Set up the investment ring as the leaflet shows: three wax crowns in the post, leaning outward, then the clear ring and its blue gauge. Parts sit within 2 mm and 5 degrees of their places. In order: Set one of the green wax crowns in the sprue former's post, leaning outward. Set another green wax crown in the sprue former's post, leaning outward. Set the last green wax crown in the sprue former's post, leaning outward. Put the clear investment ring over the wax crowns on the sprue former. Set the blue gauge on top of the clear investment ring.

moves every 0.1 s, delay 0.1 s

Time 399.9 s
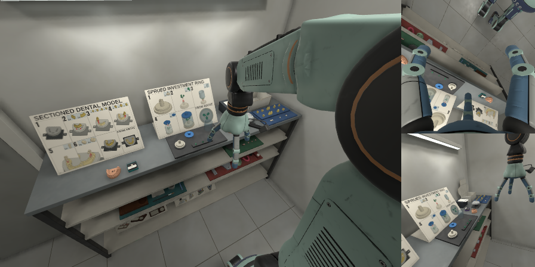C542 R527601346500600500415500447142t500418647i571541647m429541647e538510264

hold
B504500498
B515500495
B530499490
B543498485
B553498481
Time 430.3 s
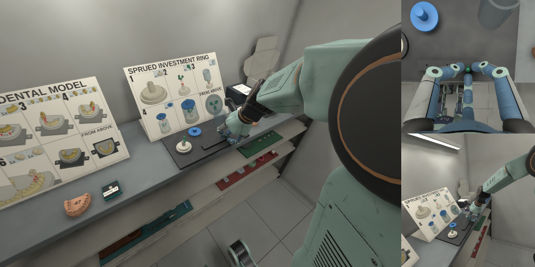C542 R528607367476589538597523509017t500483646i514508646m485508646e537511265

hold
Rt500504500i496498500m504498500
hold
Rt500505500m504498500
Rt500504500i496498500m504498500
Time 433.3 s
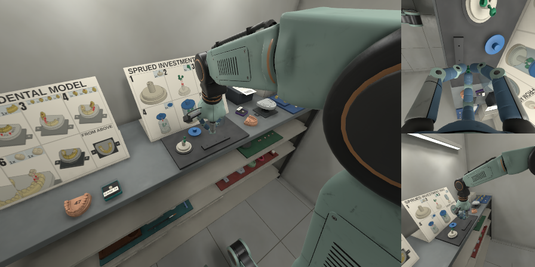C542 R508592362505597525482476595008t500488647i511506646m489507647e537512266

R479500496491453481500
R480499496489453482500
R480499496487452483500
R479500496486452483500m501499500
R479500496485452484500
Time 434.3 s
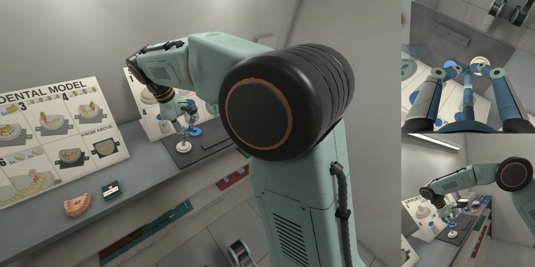C542 R487591357537593509420536452008t500488647i511506646m489506646e521521285

R483503497480463491500
R488508498485473493500
R493512499490483496500
R497511499
R499508499499498500500
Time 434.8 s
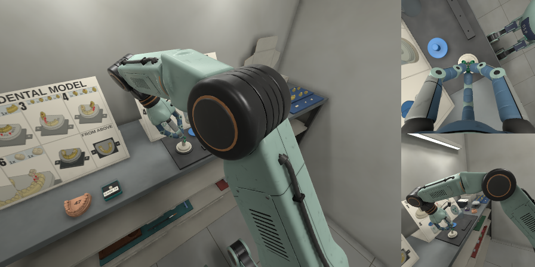C542 R480595356546589503461523411008t500488647i511506646m489506646e512528292

hold
Rm500499500
hold
hold
hold
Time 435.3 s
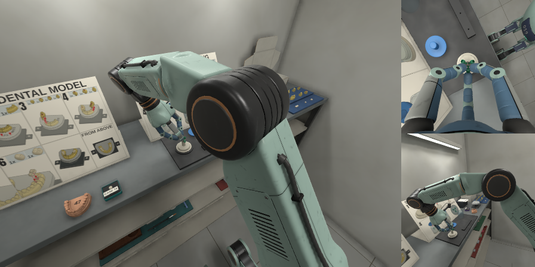C542 R480597356546589504462523411008t500488647i511506646m489506646e512529292

R500502501500500499500m501500500
R499504501500500498500
R499505501499500498500
R499504501499500498500
Rm501499499
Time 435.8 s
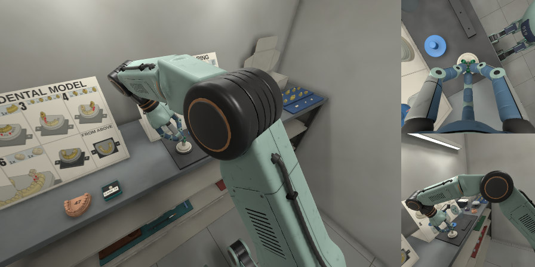C542 R480598356548588503462523410009t500488647i511506646m489506647e510530293

hold
R500500500
hold
hold
Rm501500500
hold
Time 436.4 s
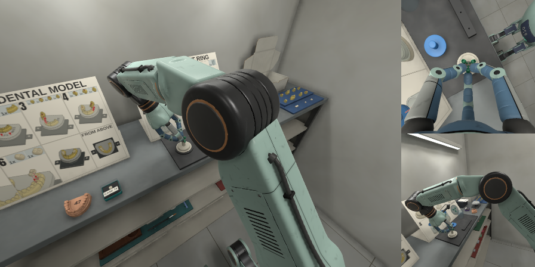C542 R480598356548587503463524410008t500488647i511506646m489506646e510530293

hold
hold
R501501500
R501503500
R500503500i499500500
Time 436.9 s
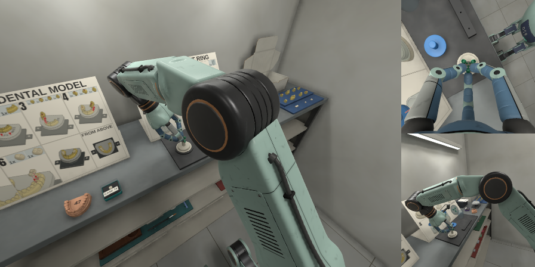C542 R480599356548587503463524410008t500488647i511506646m489507647e510530293

hold
R500501500
hold
Ri499499499
hold
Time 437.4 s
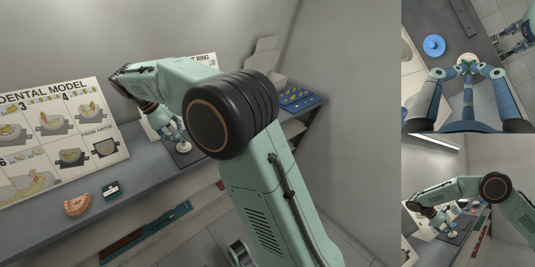C542 R480600356548587503463524410009t500488647i511507647m489507647e510530293

hold
R500501500i499499500
R500502499
R500502499
R500502500
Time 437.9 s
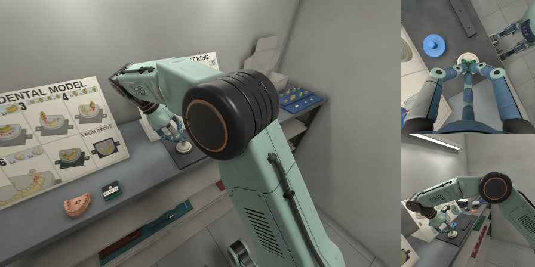C542 R480600356548587503463524410008t500488647i511506647m489507647e510530293

hold
hold
Ri500499500
Rt500499500i501501500m499501500
Rt500497500i503502500m497502500
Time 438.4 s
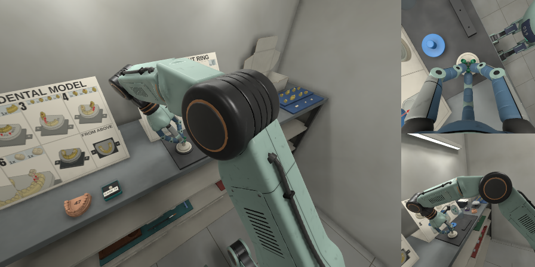C542 R480600356548587503463524410009t500488647i511506647m489507647e510530293

hold
Ri502501500m498501500
hold
hold
hold
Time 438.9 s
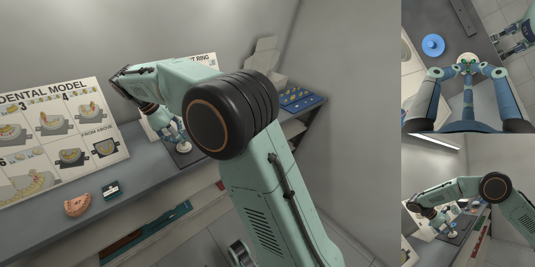C542 R480600356548587503463524410014t500485647i513508647m487508647e510530293

R499498500
R499495500
R499489501
R500484502500500501500t500494500i505502500m495503500
R506482508500501504500t500482500i515508500m485508500
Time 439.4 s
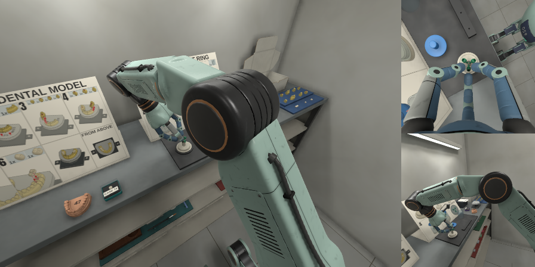C542 R479597356548588503462524410015t500485647i514508647m487508647e510530293

R514483516501502507500t500477500i524514500m476514500
R523487523501504511500t500477500
R529491528501504513500
R531493531501504514500
R531494532501505514500m498501500
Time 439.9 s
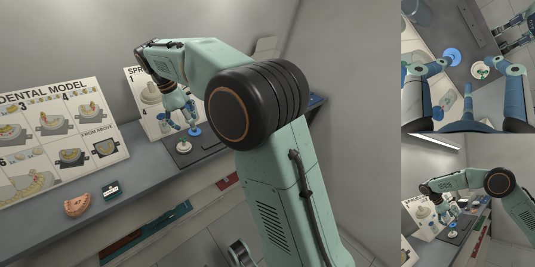C542 R490590368532595502454517413070t500457647i537522647m463522647e517527294

R533496533500504513500
R534498534500503512500
R535502536500501510500
R536505536500500508500
R535506535500500507500
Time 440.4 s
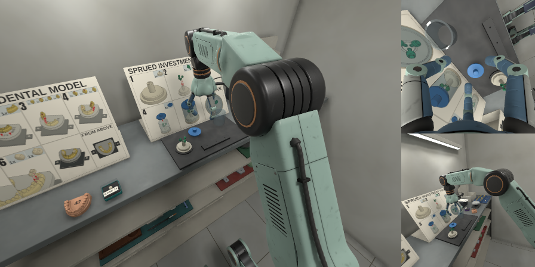C542 R510590388508600500447504416072t500456647i538522647m462522647e528531304

R532506532500500506500
R525505525500500505500
R516503516501500503500
R508501508
hold
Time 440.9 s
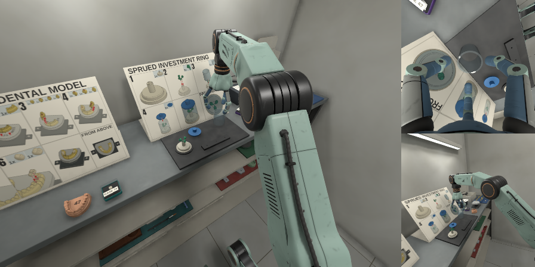C542 R521592400500600500446500416072t500456647i538522647m462522647e533538314

hold
hold
hold
R501504497
R502510495
R502516496
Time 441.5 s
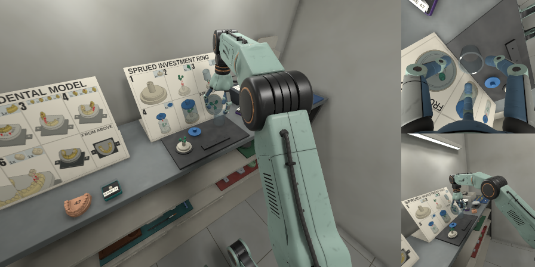C542 R522592399501600500447500416072t500456647i538522647m462522647e533537313

R501519498
R500517499
R500510499
R500504500
hold
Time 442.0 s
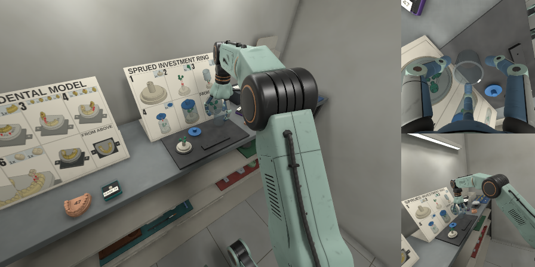C542 R522601398501600500447501415072t500456647i538522647m462522647e533536312

Rt500505500i496497500m504497500
hold
Rt500505500i496497500m504497500
Rt500505500i495497500m505497500
Rt500505500i495498500m505497500
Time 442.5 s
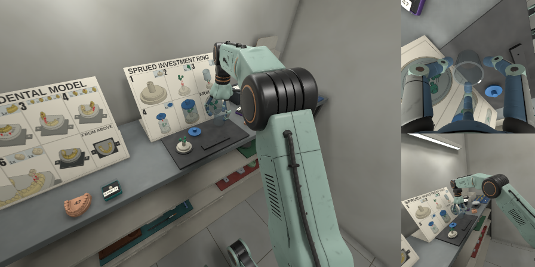C542 R522601398501600500447501415064t500460647i535520647m465520647e533536312

Rt500506500i495498500m505497500
Rt500506500i495497500m505497500
Rt500501500i499499500m502499500
Rt500504498i495497498m505497498
Rt500507498i491494497m509495497
Rt500510497i488493496m512493496
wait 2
R500495499
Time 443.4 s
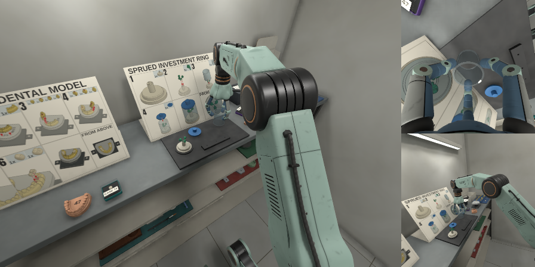C542 R522601398501600500447501415051t500466647i529517646m471517647e533536312

R499488498
R495478494
R490471489
R482472480
R475479472
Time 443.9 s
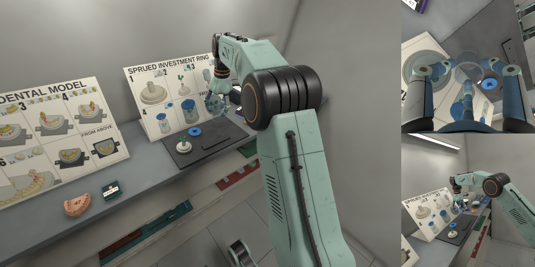C542 R519591394501600500446501416051t500466647i529517646m471517647e532532307

R469486466
R466491462
R466493461
R466494462
R469497465
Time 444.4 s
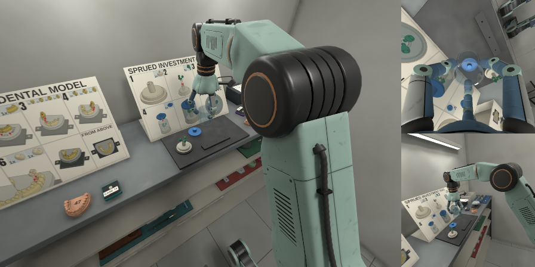C542 R501584375501600501446501416051t500466647i529517646m471517647e529522291

R471499467
R474501471
R477502474
R483502481
R489501488
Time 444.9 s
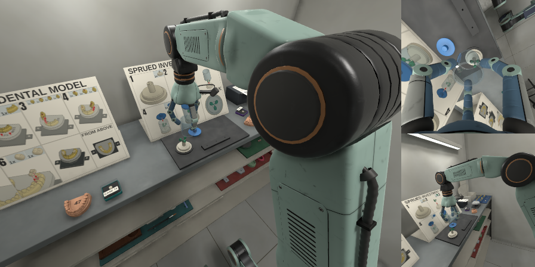C542 R488584360501600501447501416051t500466647i529517646m471517647e528518283

R494501494
R498500498
hold
hold
hold
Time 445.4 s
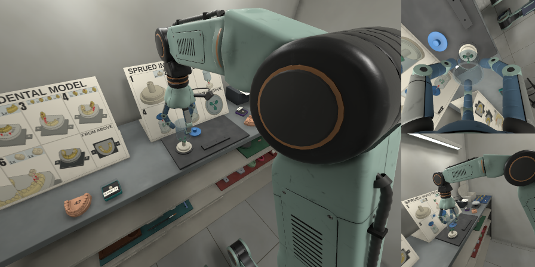C542 R484585356501600500447501416051t500466647i529517646m471517647e528517281

R499506500
R498513500
R498522500
R498528500
R499524500
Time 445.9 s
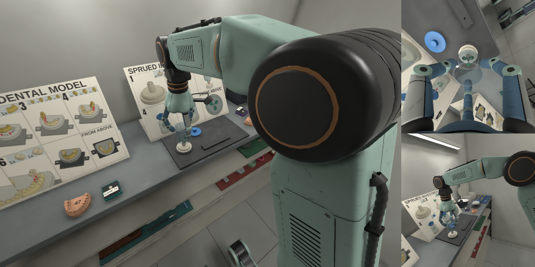C542 R484592356501600500447501415051t500466647i529517646m471517647e528518282

R500517500
R500511500
R500507500
hold
Rt500507498i492495497m508494497
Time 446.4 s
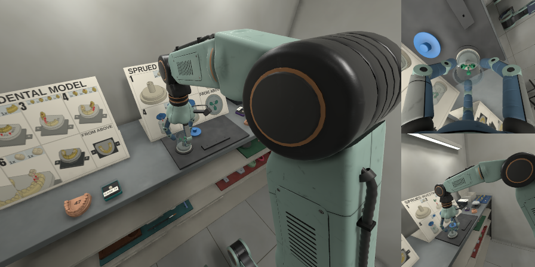C542 R483599356500600500447501415051t500466646i529517646m471517647e527519283

Rt500502499i497498499m503498499
Rt500499500i501501500m499501500
Rt500497500i503502500m497502500
Rt500495500i504503500m496503500
Rt500493500i505503500m494503500
Rt500496500m496502500
Ri502501500
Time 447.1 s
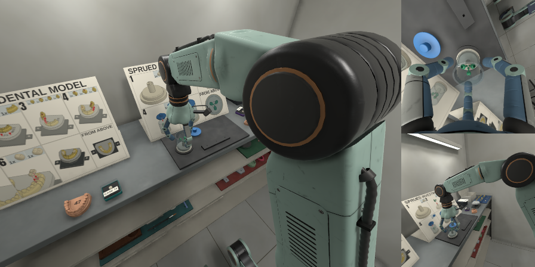C542 R483599356500600500447501415064t500459646i534520646m466520647e527519283

hold
hold
R500496500
R500491500
R501484502
R502480505t500506500i495497500m505497500
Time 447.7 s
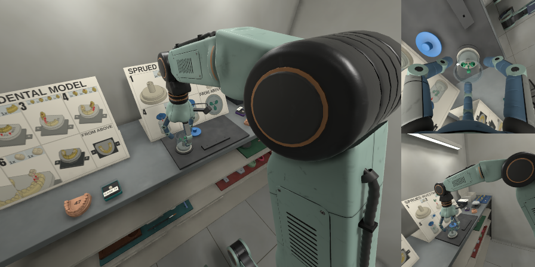C542 R484596357500600500447501415066t500459646i535521646m465520647e527518283

R506483512t500512500i490494500m510494500
R510489520t500512500i490494500m510494500
R512499528499501500500t500512500i490494500m510494500
R514507532t500502500i499499500m502499500
R514513530t500504499i495496498m506497498
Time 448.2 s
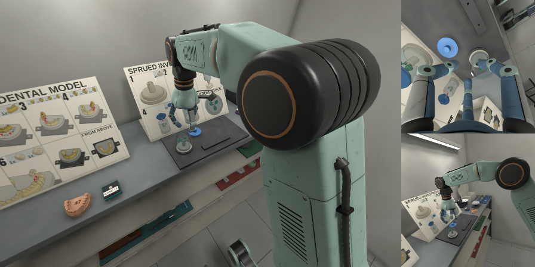C542 R488591367500600499446500416039t500473647i524514647m476514647e527521288

R512516524t500504500i496497500m504498500
R508517518i497498500
R505517513i498499501m503498501
R504514508t500502499i498499499m502498499
R502509504t500505498i493496497m507496497
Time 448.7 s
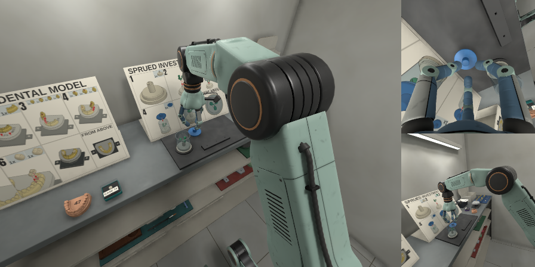C542 R493600377500600499446499416030t500478646i521512646m480511647e525526297

R501504501t500501500i499499500m502499500
Rt500503499i496498499m505498499
Rt500497501i502501502m497502502
Rt500498501
hold
hold
